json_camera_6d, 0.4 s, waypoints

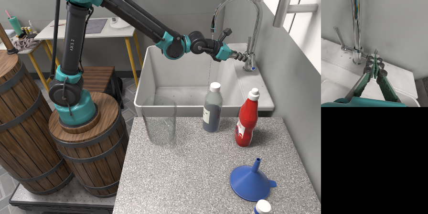R 386 -218 999, 92 18 34, 14 67 -73, 0. Camera 961, -7 -73 -68
{"arm": {"position": [0.386, -0.218, 0.999], "rotation": [0.360, -0.723, -0.590, 0.136, 0.666, -0.733], "gripper": 0.000}}

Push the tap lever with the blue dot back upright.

{"arm": {"position": [0.408, -0.222, 0.993], "rotation": [0.353, -0.723, -0.593, 0.136, 0.667, -0.732], "gripper": 0.000}}
